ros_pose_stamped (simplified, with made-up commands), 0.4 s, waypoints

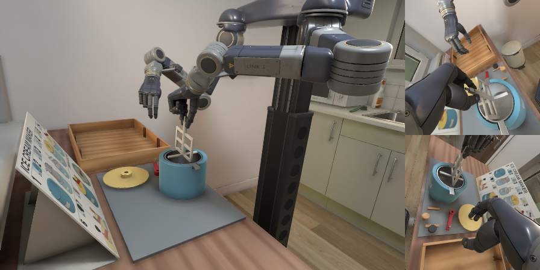R 429 -204 219, 0 1 -100, 50 87 0, 48, tips 15 15 125, 24 78 125, 6 78 126, -10 40 66, -21 39 60. L 422 40 243, 0 -11 -99, -11 99 -11, 1, tips 15 -35 125, 16 -59 126, 7 -44 63, -10 -42 56, -22 -41 51. Base. Camera 772 688 445, -51 -80 -31, -85 52 5
right_pose: {position: {x: 0.4287, y: -0.2039, z: 0.2185}, orientation: {x: -0.256, y: -0.967, z: -0.003, w: 0.000}}
right_gripper: {position: 0.0478}
right_thumb: {thumb_x: 0.0147, thumb_y: 0.0152, thumb_z: 0.1247}
right_index: {index_x: 0.0237, index_y: 0.0778, index_z: 0.1255}
right_middle: {middle_x: 0.0063, middle_y: 0.0781, middle_z: 0.1256}
right_ring: {ring_x: -0.0098, ring_y: 0.0401, ring_z: 0.0660}
right_little: {little_x: -0.0213, little_y: 0.0389, little_z: 0.0598}
left_pose: {position: {x: 0.4223, y: 0.0403, z: 0.2430}, orientation: {x: 0.056, y: -0.997, z: 0.054, w: 0.002}}
left_gripper: {position: 0.0013}
left_thumb: {thumb_x: 0.0151, thumb_y: -0.0351, thumb_z: 0.1246}
left_index: {index_x: 0.0161, index_y: -0.0587, index_z: 0.1258}
left_middle: {middle_x: 0.0068, middle_y: -0.0440, middle_z: 0.0629}
left_ring: {ring_x: -0.0103, ring_y: -0.0419, ring_z: 0.0560}
left_little: {little_x: -0.0217, little_y: -0.0410, little_z: 0.0512}
base: {forward: 0.0000, left: 0.0000, turn_left: 0.000}

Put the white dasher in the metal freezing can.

right_pose: {position: {x: 0.4290, y: -0.2042, z: 0.2184}, orientation: {x: -0.256, y: -0.967, z: -0.003, w: 0.001}}
right_thumb: {thumb_x: 0.0147, thumb_y: 0.0153, thumb_z: 0.1247}
right_index: {index_x: 0.0236, index_y: 0.0783, index_z: 0.1254}
right_ring: {ring_x: -0.0099, ring_y: 0.0400, ring_z: 0.0659}
right_little: {little_x: -0.0211, little_y: 0.0389, little_z: 0.0599}
left_pose: {position: {x: 0.4222, y: 0.0446, z: 0.2306}, orientation: {x: 0.056, y: -0.997, z: 0.045, w: 0.002}}
left_gripper: {position: 0.0006}
left_thumb: {thumb_x: 0.0162, thumb_y: -0.0452, thumb_z: 0.1217}
left_index: {index_x: 0.0177, index_y: -0.0487, index_z: 0.1226}
left_middle: {middle_x: 0.0068, middle_y: -0.0440, middle_z: 0.0628}
left_ring: {ring_x: -0.0105, ring_y: -0.0421, ring_z: 0.0557}
left_little: {little_x: -0.0212, little_y: -0.0410, little_z: 0.0512}
base: {forward: -0.0001, left: 0.0000, turn_left: 0.000}
